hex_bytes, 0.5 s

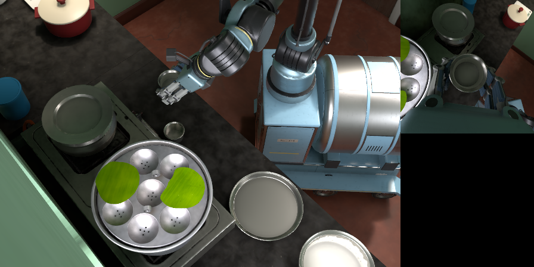R -99 947 714, -57 78 24, 38 0 92, 58. Camera 1317, -2 86 51, 100 2 0

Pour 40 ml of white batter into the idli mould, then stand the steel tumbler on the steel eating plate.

6D728F78574A49F93FD4E
